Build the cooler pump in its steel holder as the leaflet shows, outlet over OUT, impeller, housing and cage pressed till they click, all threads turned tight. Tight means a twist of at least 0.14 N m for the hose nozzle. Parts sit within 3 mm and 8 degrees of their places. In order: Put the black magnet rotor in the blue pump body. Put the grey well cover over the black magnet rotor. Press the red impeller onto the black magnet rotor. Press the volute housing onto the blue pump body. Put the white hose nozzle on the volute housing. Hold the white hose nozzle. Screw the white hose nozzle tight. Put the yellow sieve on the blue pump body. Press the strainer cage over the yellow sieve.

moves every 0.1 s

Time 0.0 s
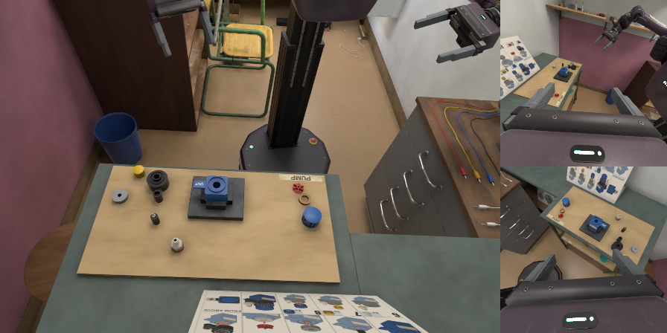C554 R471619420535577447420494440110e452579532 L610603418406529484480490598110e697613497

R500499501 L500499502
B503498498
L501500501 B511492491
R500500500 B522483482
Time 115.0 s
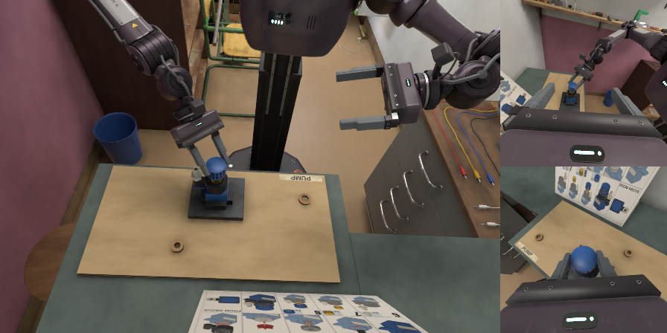C554 R491660358546571446424500435048e407586445 L550603363405529509506490599110e653614417

R500516501
R500512501e501507494
R500509501
R500508501
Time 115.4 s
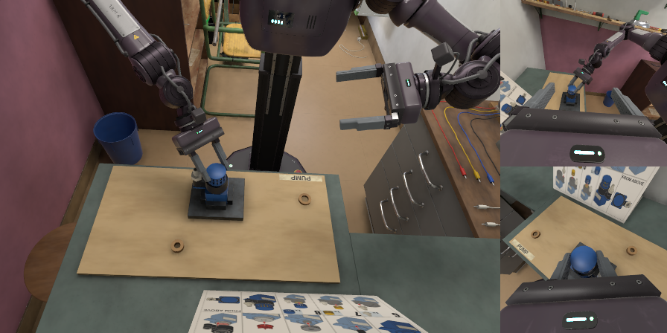C554 R491665358546570446424500435048e407588444 L550603363405529509506490599110e653613418

R501510501
R501512501
R501513501
hold
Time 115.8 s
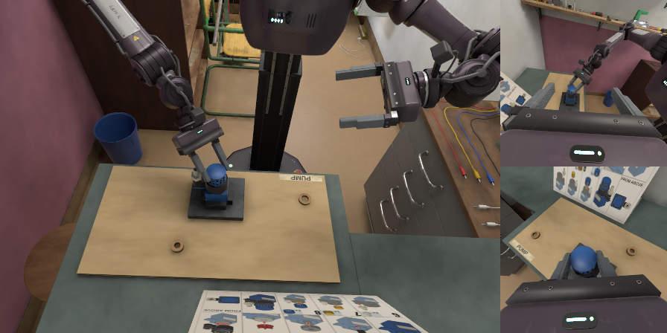C554 R491665358547569445424499435048e407589444 L550603364405529509506490599110e653613417

hold
hold
R500507502
R500503502
R500498502
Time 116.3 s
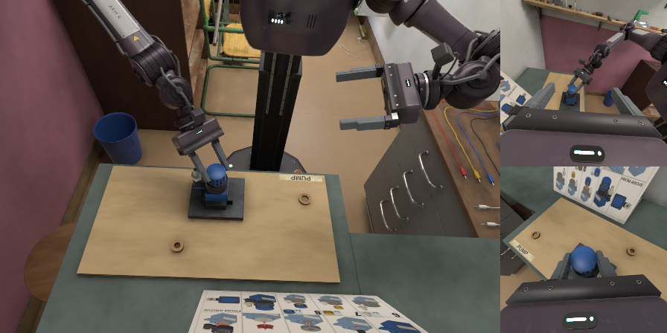C554 R491665358547569445424500435048e407589444 L550604363405529509506490599110e653614417

R500494502
R501493503
R501494503
hold
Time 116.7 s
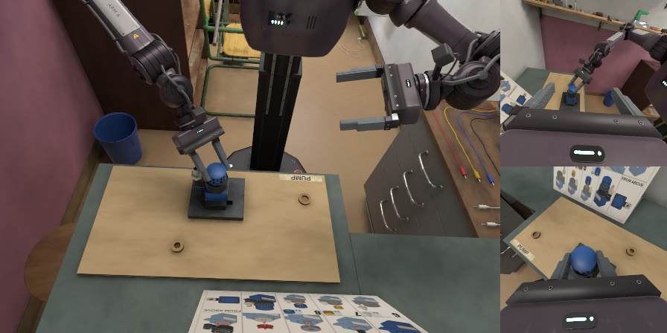C554 R491664358546571446424499435048e407588444 L550603363405529509506490599110e653613418

hold
hold
R500502502
R500504502501500500510
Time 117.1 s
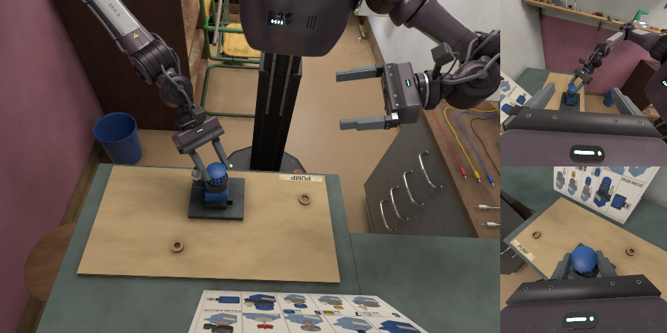C554 R491664358546570446424499435048e407589444 L550603363405529509506490599110e653613418

R500503502501500500508
hold
hold
hold
